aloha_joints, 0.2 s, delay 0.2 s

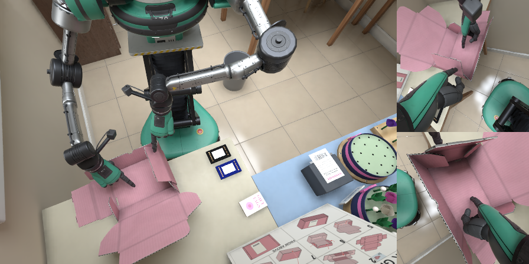R joints 20 31 -19 90 39 -89 -24, 437 -274 791, -36 -30 -88, 67 58 -47, 0, tips 30 83 87, 27 146 94, 5 41 64, -10 38 58, -24 37 55. L joints 83 19 -100 107 65 -76 72, 335 -53 890, -40 15 -90, -84 33 43, 0, tips 30 -83 88, 26 -138 104, 5 -40 63, -9 -38 58, -21 -37 54. Torso joints 310. Base. Camera 715 7 1605, -43 8 -90, 17 99 1
[1.447, 0.326, -1.753, 1.874, 1.133, -1.328, 1.258, 0.00, 0.030, -0.083, 0.088, 0.026, -0.138, 0.104, 0.005, -0.040, 0.063, -0.009, -0.038, 0.058, -0.021, -0.037, 0.054, 0.356, 0.545, -0.327, 1.576, 0.677, -1.552, -0.423, 0.00, 0.030, 0.083, 0.087, 0.027, 0.146, 0.094, 0.005, 0.041, 0.064, -0.010, 0.038, 0.058, -0.024, 0.037, 0.055, 0.310, 0.000, 0.000, 0.000]

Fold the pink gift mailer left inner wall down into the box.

[1.376, 0.152, -1.755, 1.640, 1.141, -1.335, 1.351, 0.00, 0.030, -0.083, 0.087, 0.028, -0.144, 0.097, 0.005, -0.040, 0.063, -0.009, -0.038, 0.058, -0.021, -0.037, 0.054, 0.387, 0.532, -0.367, 1.527, 0.644, -1.583, -0.413, 0.00, 0.030, 0.083, 0.087, 0.023, 0.134, 0.105, 0.005, 0.040, 0.064, -0.010, 0.037, 0.059, -0.024, 0.037, 0.055, 0.310, 0.000, 0.000, 0.000]
